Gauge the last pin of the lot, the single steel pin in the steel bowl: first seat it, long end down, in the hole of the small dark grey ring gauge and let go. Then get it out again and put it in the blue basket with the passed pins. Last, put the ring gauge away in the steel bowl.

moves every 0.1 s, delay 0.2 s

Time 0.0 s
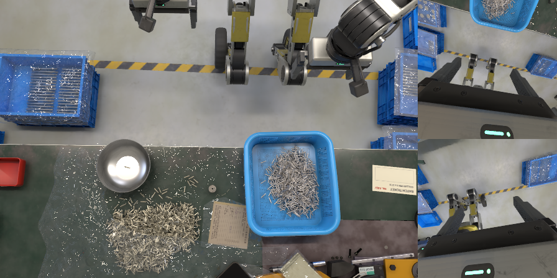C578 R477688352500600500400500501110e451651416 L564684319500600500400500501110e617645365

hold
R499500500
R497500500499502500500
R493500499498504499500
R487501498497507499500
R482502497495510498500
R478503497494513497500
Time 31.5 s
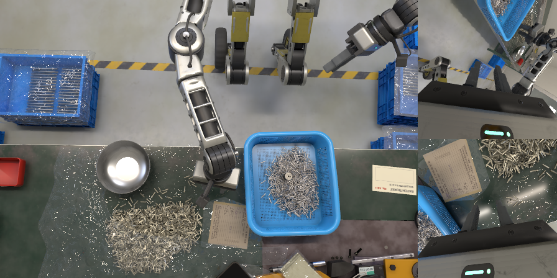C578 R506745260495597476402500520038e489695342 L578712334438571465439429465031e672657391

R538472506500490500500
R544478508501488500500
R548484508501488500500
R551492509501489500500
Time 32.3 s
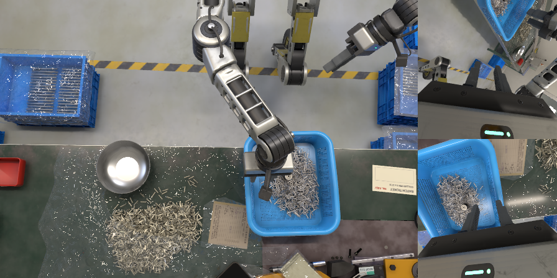C578 R539729266502597477400500493038e504688341 L578712334438571465439429465031e672657391

R530524505500497500500
R521526503
R513524502
R506518501
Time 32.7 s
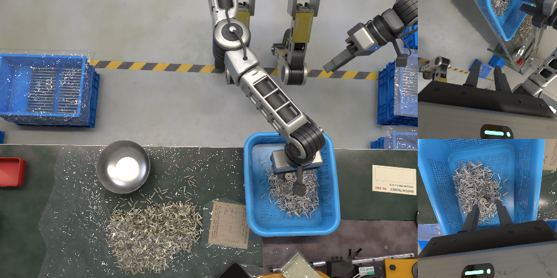C578 R556737269503597477401500485038e515691341 L578712334438571465439429465031e672657391

R502511500
R500505500
hold
hold
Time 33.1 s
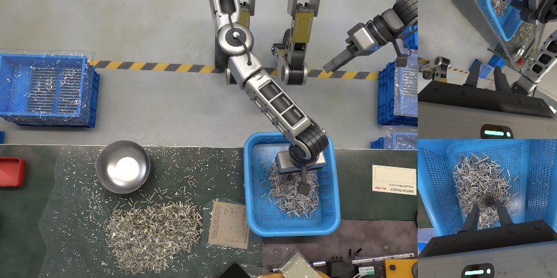C578 R560744269503597477401500485038e517695341 L578712334438571465439429465031e672657391

hold
hold
hold
hold
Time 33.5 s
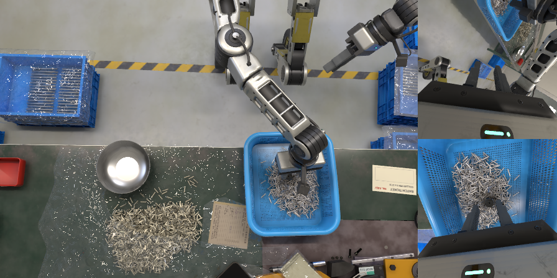C578 R560745269504597477401500485038e516696341 L578712334438571465439429465031e672657391

hold
R500502499
R499504499500500500493
R499507498
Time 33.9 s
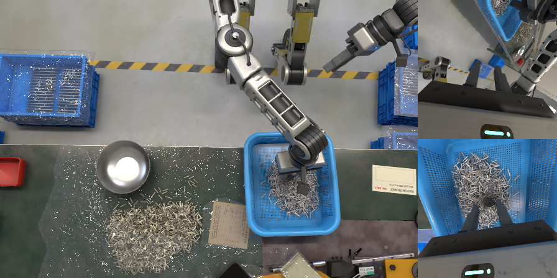C578 R560745269504597477401500485038e516695341 L578712334438571465439429465031e672657391

R498509498
R499511498
R499510498
R500507499
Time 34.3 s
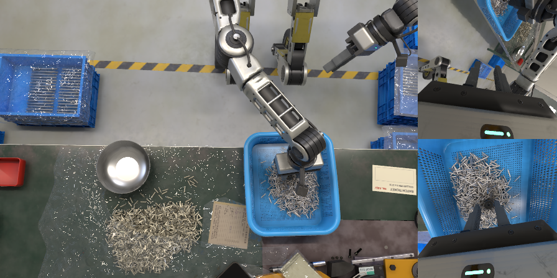C578 R559748269504597477401500485031e517698341 L578712334438571465439429465031e672657391

R500504500
hold
hold
R500500500500500500469
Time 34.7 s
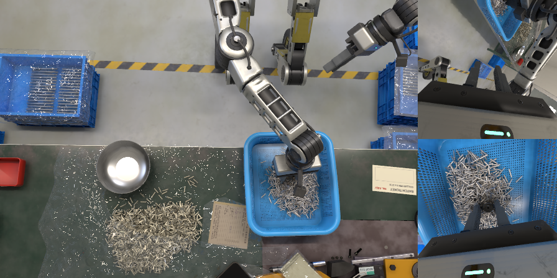C578 R559751268504597477401500485031e517699341 L578712334438571465439429465031e672657391

hold
hold
hold
hold
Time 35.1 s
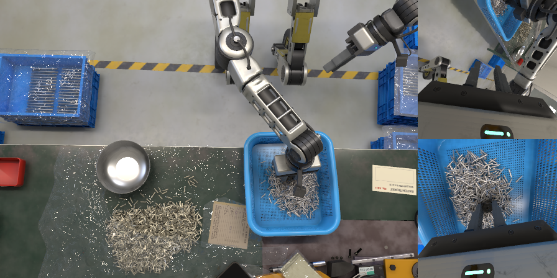C578 R559751268504597477401500485021e517699341 L578712334438571465439429465031e672657391

hold
hold
hold
hold
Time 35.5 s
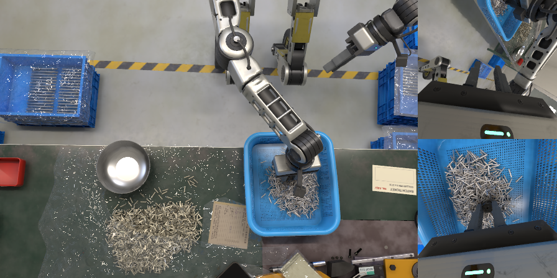C578 R559751268504597477401500485021e517699341 L578712334438571465439429465031e672657391

hold
R500497500
R500493501
R499487502
R499483502
R499482502
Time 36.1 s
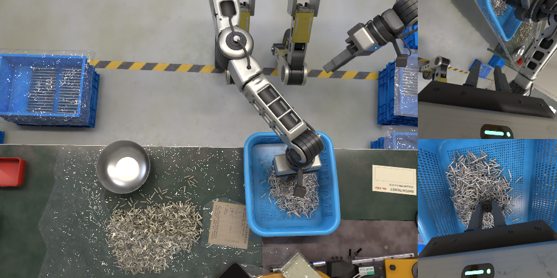C578 R559749269503597477401500485021e516697341 L578712334438571465439429465031e672657391

R499482503
R499486502
R499491501
R500496500
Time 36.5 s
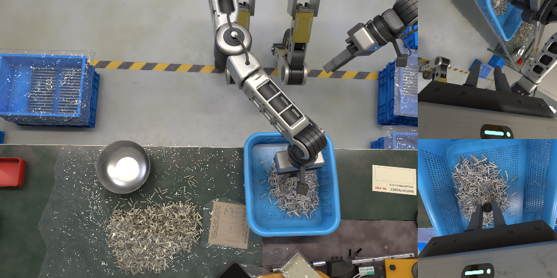C578 R559741270504597477401500485021e515693341 L578712334438571465439429465031e672657391

R500498500
hold
hold
hold
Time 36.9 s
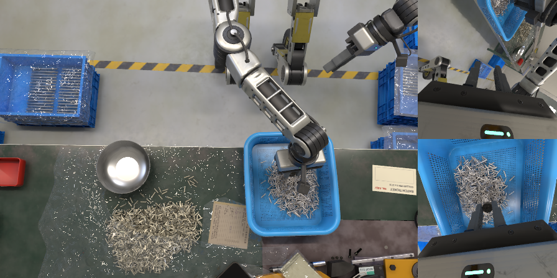C578 R559740270504597477401500485021e515693341 L578712334438571465439429465031e672657391

hold
hold
hold
hold
hold
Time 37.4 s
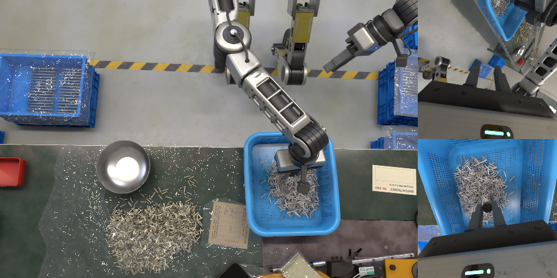C578 R558740270504597477401500485021e515693341 L578712334438571465439429465031e672657391

hold
hold
hold
hold
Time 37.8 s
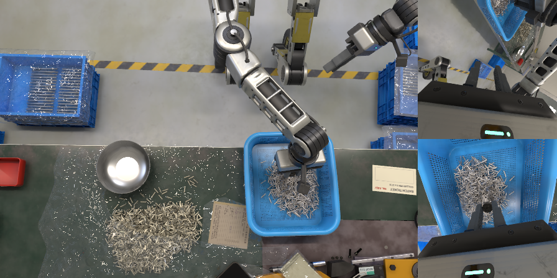C578 R558740270504597477401500485021e515693341 L578712334438571465439429465031e672657391

hold
hold
hold
hold
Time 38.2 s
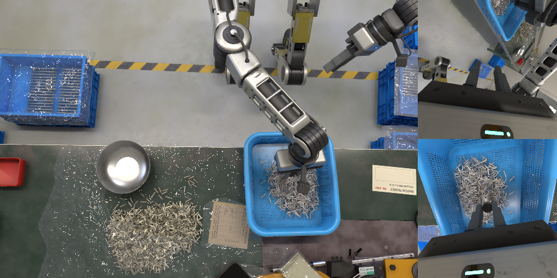C578 R558740270504597477401500485021e515693341 L578712334438571465439429465031e672657391

R497496500
R493490501
R487482501
R481476501
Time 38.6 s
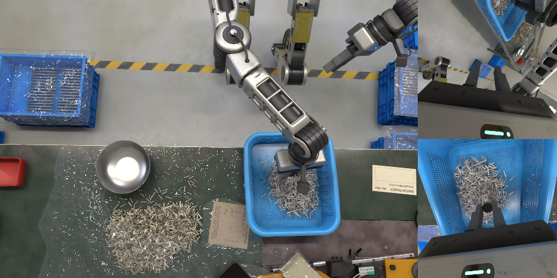C578 R558738270503597477401500485021e514692341 L578712334438571465439429465031e672657391

R471475501501503500500
R462480502501506500500
R453487502500509500500
R446494503500511500500
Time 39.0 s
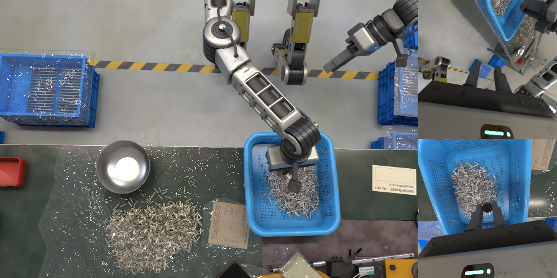C578 R547729270503597477401500488021e504687342 L578712334438571465439429465031e672658391

R442498503500513500500
R441500503500514500500
R440500503501514500500e464497512
R440501503501514500500
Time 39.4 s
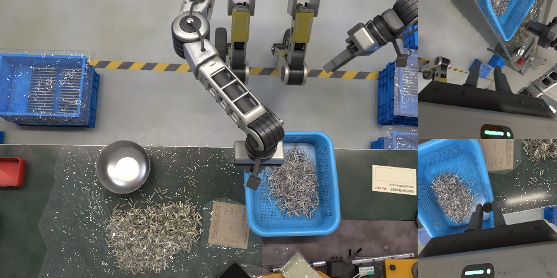C578 R527726271500597477400500503021e489686344 L578712334438571465439429465031e672658391

R440502503500513500500
R440504503500513501500
R441505503500514500500
R441505503500514500500
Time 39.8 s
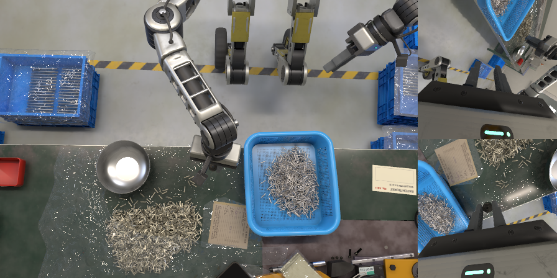C578 R498727272495597477403501526021e471686350 L578712334438571465439429465031e672657391

R440505503500513500500
R441506504500513501500
R443508503500512501500
R446510503500511500500
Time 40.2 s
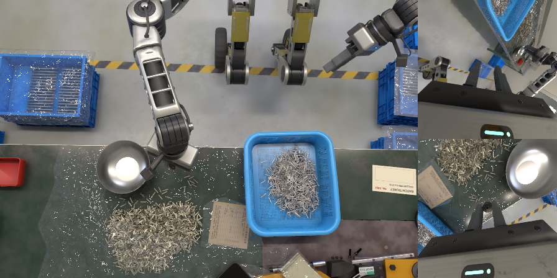C578 R472729273490597479410501545021e463688355 L578712334438571465439429465031e672657391

R453516502500508500500
R461522502500505501500
R471527501500503501500
R480530501
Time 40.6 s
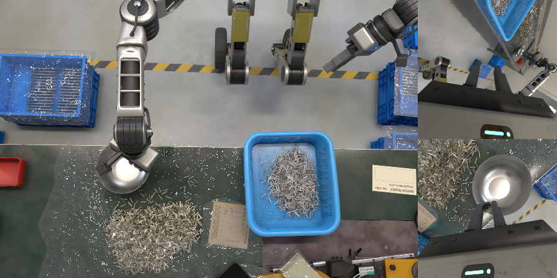C578 R450735274487597481418500557021e460692356 L578712334438571465439429465031e672657391

R490528501
R496524500
R499517500
R500511500
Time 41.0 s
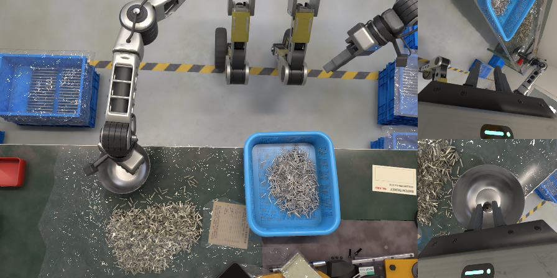C578 R443747275486597481419500558021e459697357 L578712334438571465439429465031e672657391

R500506500
R500503500
hold
hold
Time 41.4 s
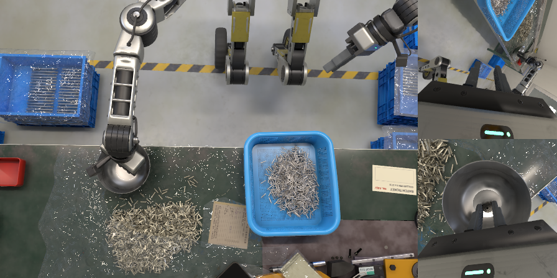C578 R442752275486597481419500558021e459699357 L578712334438571465439429465031e672657391

R500500500
R500501500500500500515
hold
hold
hold
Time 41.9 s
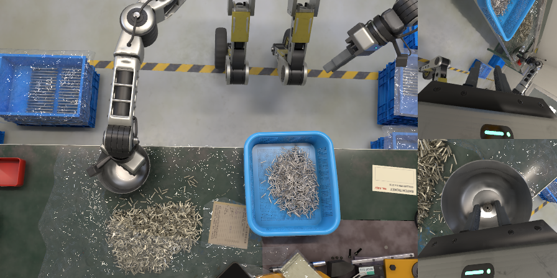C578 R442752275486597481419500558036e459699357 L578712334438571465439429465031e672657391

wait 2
R500495501
R501488502
R502477505
R504467508500500500510
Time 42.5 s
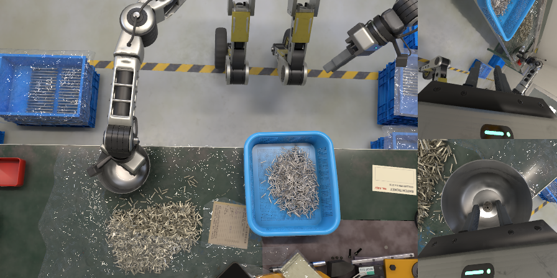C578 R442751275486597481419500558036e458698357 L578712334438571465439429465031e672657391

R506458512
R507455516500500500516
R508457518
R508462517
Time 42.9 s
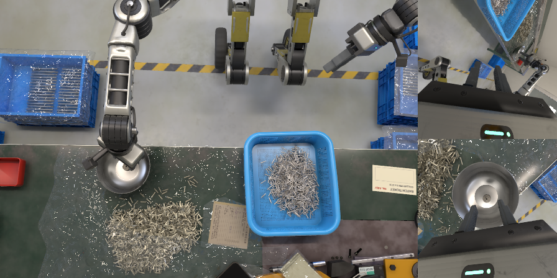C578 R444738278486597481419500558046e455693360 L578712334438571465439429465031e672657391

R506472513
R504483508
R502492504
hold
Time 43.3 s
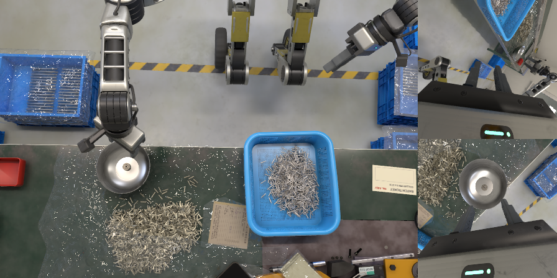C578 R447721286486597481419500558060e451686366 L578712334438571465439429465031e672657391

hold
hold
hold
hold
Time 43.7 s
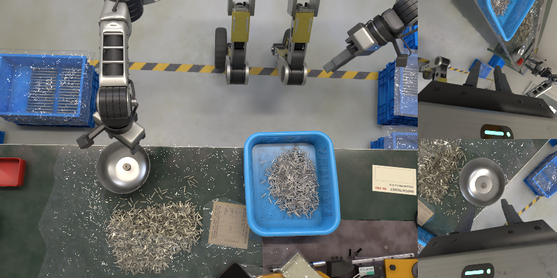C578 R448720286486597481419500558060e451686366 L578712334438571465439429465031e672657391

hold
hold
hold
hold
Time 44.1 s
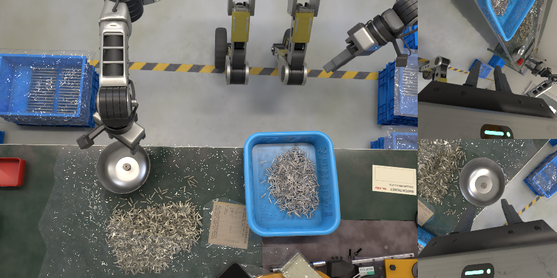C578 R448720286486597481419500558060e451686366 L578712334438571465439429465031e672657391

hold
hold
hold
hold
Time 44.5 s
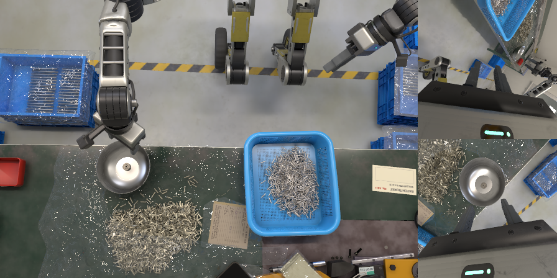C578 R448720286486597481419500558060e451686366 L578712334438571465439429465031e672657391

done
